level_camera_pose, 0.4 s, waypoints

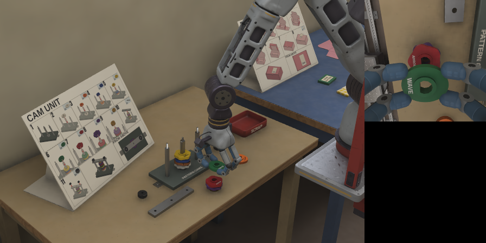R 107 898 1311, 0 100 0, -72 0 70, 34, tips 18 -25 130, 18 25 130, -18 24 130, -18 -24 130. Base. Camera 1746, 0 49 87, 100 -1 0
R527724578500600500428500570034t500500500i500500500m500500500r500500500 B500500500

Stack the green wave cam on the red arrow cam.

R526731576501600500428501570019t500503499i500494498m500495498r500506498
